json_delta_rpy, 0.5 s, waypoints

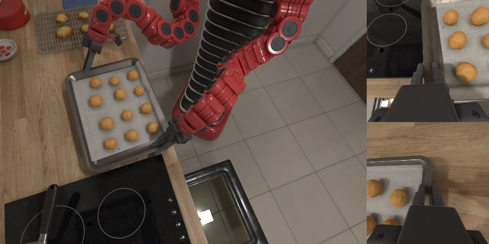R 575 -436 689, 57 -21 -80, -64 -72 -27, 15. L 736 -32 687, 49 -44 -75, -66 -75 1, 19. Camera 933 91 1382, -42 -11 -90, -42 90 9

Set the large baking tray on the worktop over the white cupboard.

{"right": {"position": {"x": -26.7, "y": -66.5, "z": -21.3}, "rotation": {"roll": -0.8, "pitch": -0.5, "yaw": -2.6}, "grip": 0.00}, "left": {"position": {"x": -8.8, "y": -76.8, "z": -19.9}, "rotation": {"roll": 0.1, "pitch": -0.8, "yaw": -3.0}, "grip": 0.00}}
